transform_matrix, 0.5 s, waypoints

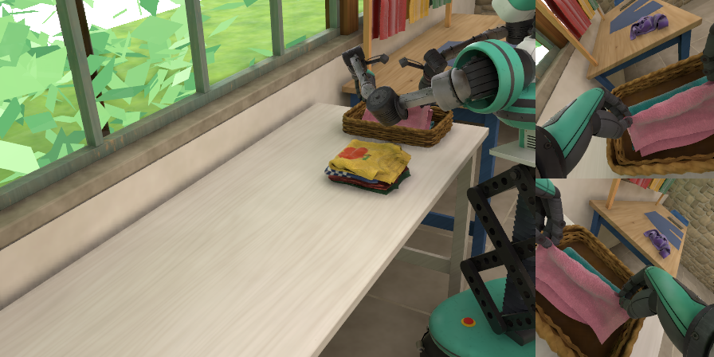R 490 43 114, 9 9 -99, 73 -68 1, 0, tips 13 44 122, 19 58 125, 3 60 126, -12 52 122, -27 53 110. L 632 161 120, -9 -10 -99, -69 73 -1, 0, tips 19 -45 122, 21 -59 126, 4 -53 124, -12 -50 122, -28 -52 109. Base. Camera -1109 1405 880, 81 -37 -45, -45 -89 -7
right matrix: 0.672 0.735 0.095 0.490 0.729 -0.678 0.094 0.043 0.133 0.006 -0.991 0.114; gripper: 0.000; thumb: 0.013 0.044 0.122; index: 0.019 0.058 0.125; middle: 0.003 0.060 0.126; ring: -0.012 0.052 0.122; little: -0.027 0.053 0.110
left matrix: -0.721 -0.687 -0.090 0.632 -0.680 0.726 -0.102 0.161 0.135 -0.012 -0.991 0.120; gripper: 0.000; thumb: 0.019 -0.045 0.122; index: 0.021 -0.059 0.126; middle: 0.004 -0.053 0.124; ring: -0.012 -0.050 0.122; little: -0.028 -0.052 0.109
base: 0.000 0.000 0.000

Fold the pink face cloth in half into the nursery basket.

right matrix: 0.659 0.746 0.094 0.473 0.740 -0.666 0.096 0.066 0.134 0.006 -0.991 0.137; thumb: 0.018 0.066 0.111; index: 0.020 0.043 0.119; middle: 0.004 0.049 0.122
left matrix: -0.711 -0.697 -0.090 0.612 -0.690 0.717 -0.102 0.186 0.136 -0.011 -0.991 0.143; thumb: 0.019 -0.066 0.111; index: 0.020 -0.040 0.118; middle: 0.005 -0.048 0.122
